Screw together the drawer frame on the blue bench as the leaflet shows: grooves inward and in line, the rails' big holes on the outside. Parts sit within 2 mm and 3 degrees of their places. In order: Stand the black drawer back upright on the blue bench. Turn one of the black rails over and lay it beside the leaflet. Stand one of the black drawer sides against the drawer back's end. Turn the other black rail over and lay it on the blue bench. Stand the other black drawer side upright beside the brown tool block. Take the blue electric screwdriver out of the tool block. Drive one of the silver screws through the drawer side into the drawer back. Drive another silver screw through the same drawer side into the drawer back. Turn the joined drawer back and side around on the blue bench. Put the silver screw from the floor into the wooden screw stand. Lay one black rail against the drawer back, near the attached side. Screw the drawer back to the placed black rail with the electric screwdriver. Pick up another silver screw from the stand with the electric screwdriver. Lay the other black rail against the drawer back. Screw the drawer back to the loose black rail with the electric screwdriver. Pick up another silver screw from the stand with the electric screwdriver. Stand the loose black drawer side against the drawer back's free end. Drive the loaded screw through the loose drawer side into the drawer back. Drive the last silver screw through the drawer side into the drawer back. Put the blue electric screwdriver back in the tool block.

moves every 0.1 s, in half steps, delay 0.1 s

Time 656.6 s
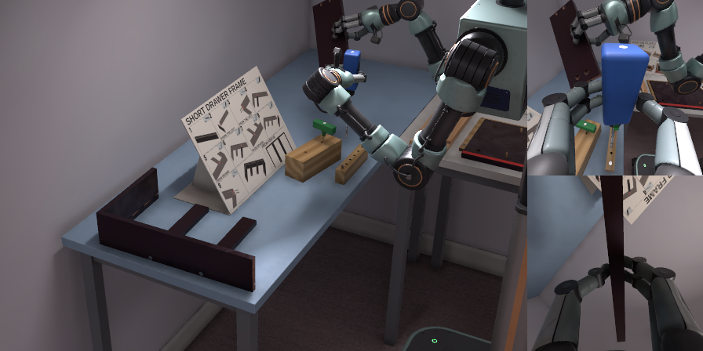C530 R555723843416547526447433448008t500488644i512513646m488513646e650757807 L558729785540523589591499459035t500529646i512477644m488477644e596757703

B500505548
B500506556
B500507562
B500508568
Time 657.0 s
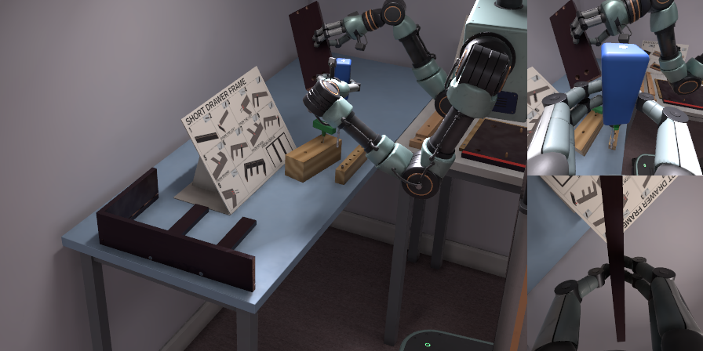C530 R538723825413547514455433441008t500488644i512513646m488513646e639757803 L550729767527523594596499473035t500529646i512477644m488477644e599757693

B500508575
B500508578
B499509582
B499509585
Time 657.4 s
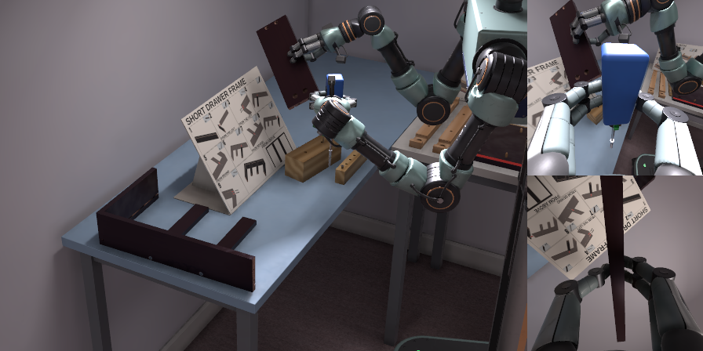C530 R519723793412547495468433433008t500488644i512513646m488513646e623757794 L543729740506523597600499494035t500529646i512477644m488477644e606757679

B500509585
Rt500534478m500469482 B500509586
B500509583
B499508579
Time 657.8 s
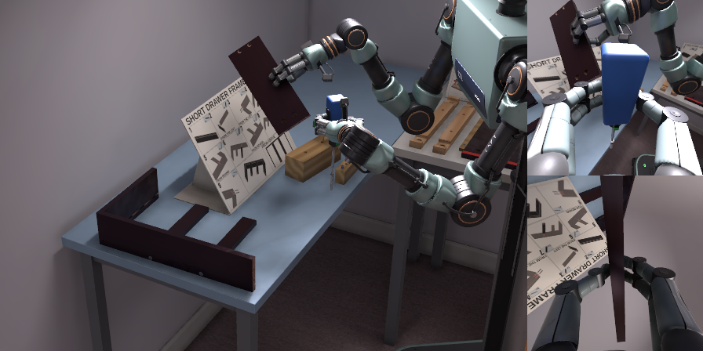C530 R508722758415547476484433427008t500488644i512513646m488513646e607757780 L543729711485523596599499516035t500529646i512477644m488477644e619757663

B500508574
B500508569
B500507563
B500506558
